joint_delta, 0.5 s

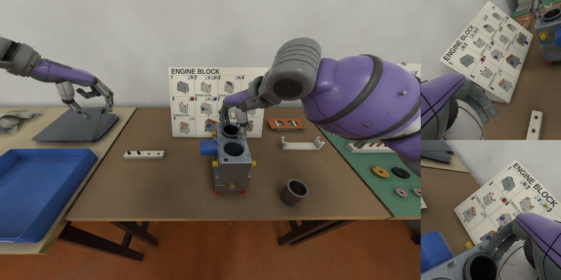R joints 105 43 -64 120 61 -80 42, 509 -66 993, 4 0 -100, 87 50 4, 55, tips 15 11 124, 24 81 126, 6 80 126, -10 42 56. L joints 101 69 -47 94 98 -81 -21, 526 323 1042, -1 0 -100, -71 70 0, 38, tips 15 -20 124, 24 -73 125, 6 -73 125, -10 -40 66. Torso joints 383. Base. Head 0 45. Camera 182 0 1265, 71 0 -71, 0 -100 0

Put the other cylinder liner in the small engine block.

R558498518487566474483520t500490500i500511500m500512500r500498509 L502500501500500498501501t500500500i500501500m500500500r500500500 T499 E500500
